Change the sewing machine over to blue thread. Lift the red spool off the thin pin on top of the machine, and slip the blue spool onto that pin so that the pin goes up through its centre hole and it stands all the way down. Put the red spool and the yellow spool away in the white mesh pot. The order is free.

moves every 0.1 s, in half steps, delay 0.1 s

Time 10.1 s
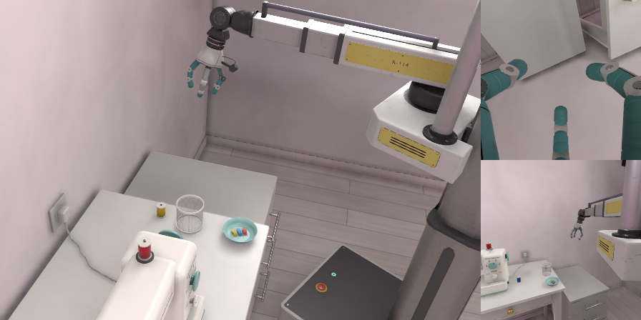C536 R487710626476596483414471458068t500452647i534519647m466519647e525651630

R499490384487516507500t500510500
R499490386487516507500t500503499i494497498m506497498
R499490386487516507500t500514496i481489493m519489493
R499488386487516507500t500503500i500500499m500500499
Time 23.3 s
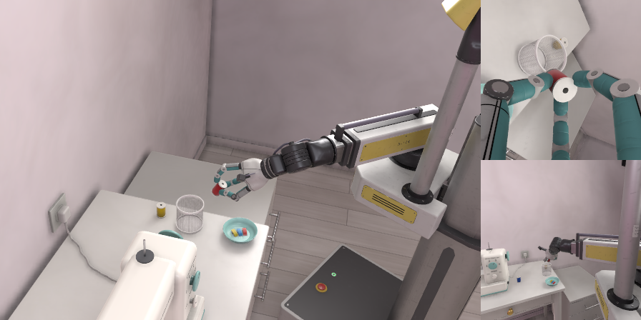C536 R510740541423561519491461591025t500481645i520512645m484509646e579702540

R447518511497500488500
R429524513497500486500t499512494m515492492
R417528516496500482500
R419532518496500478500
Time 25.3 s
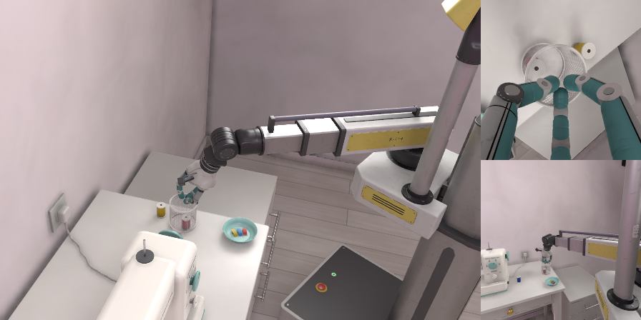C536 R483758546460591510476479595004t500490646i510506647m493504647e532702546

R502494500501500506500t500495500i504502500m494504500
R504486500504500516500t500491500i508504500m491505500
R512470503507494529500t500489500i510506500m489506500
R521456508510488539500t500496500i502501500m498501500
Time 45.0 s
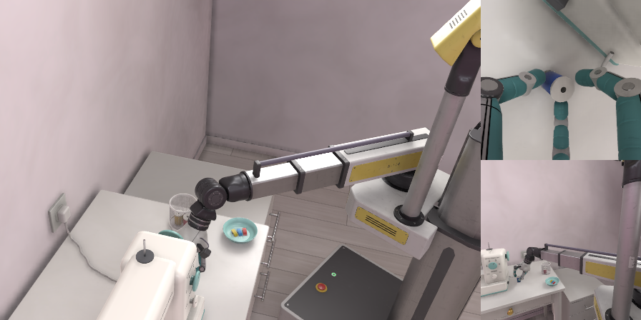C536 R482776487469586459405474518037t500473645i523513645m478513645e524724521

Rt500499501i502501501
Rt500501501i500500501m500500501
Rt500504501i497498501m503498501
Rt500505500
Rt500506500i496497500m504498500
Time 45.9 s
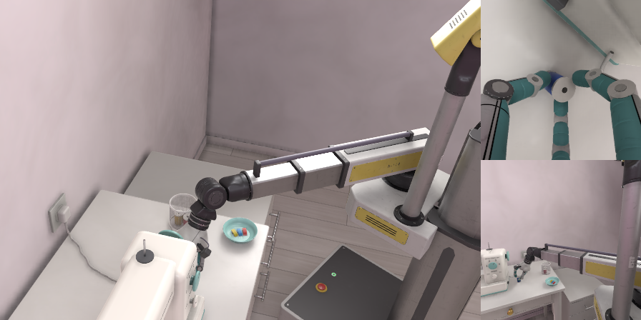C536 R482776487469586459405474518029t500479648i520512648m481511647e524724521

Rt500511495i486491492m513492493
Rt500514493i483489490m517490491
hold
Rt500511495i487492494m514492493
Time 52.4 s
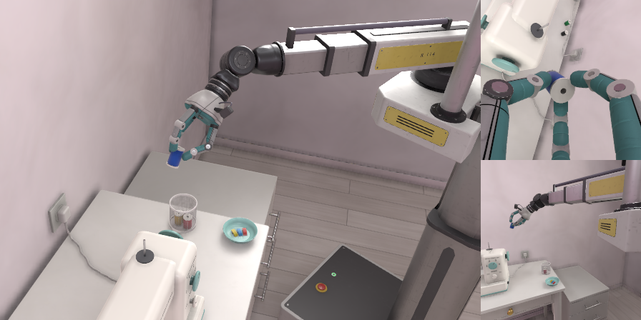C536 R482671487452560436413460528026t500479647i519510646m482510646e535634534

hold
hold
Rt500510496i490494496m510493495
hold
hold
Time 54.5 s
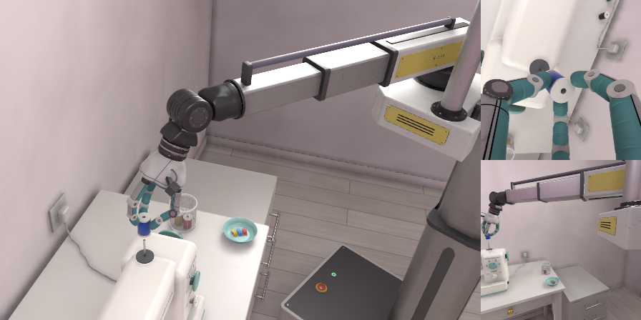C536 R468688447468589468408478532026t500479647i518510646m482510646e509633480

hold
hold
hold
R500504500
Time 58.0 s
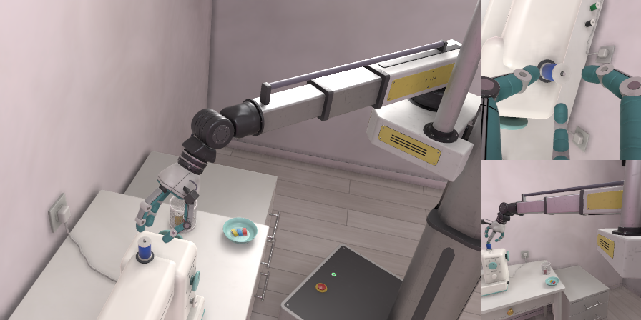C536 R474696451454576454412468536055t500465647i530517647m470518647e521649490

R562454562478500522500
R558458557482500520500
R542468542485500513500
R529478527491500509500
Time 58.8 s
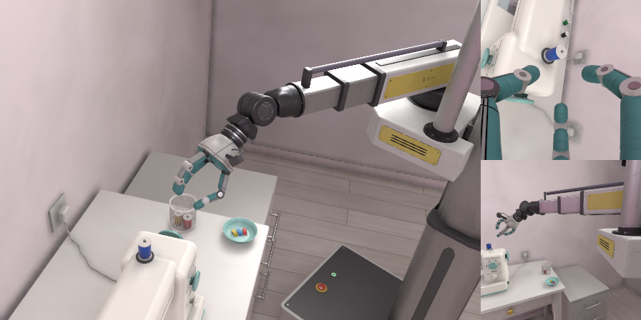C536 R488685465442558443419461543055t500465647i530517647m470518647e546649513

hold
hold
hold
hold
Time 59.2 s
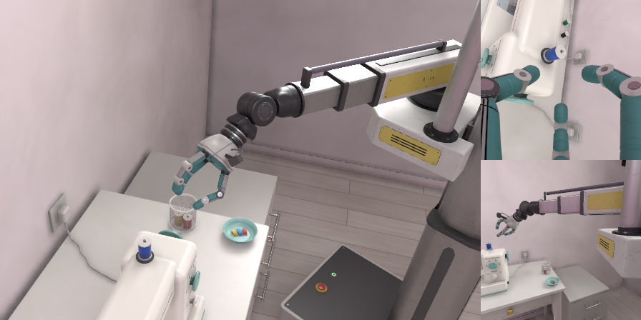C536 R488685465442558443419461543055t500465647i530517647m470518647e545649513

hold
hold
hold
hold
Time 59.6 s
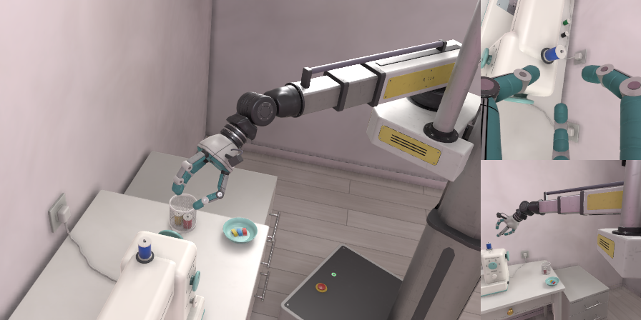C536 R488685465442558443419461543055t500465647i530517647m470518647e545649513

done
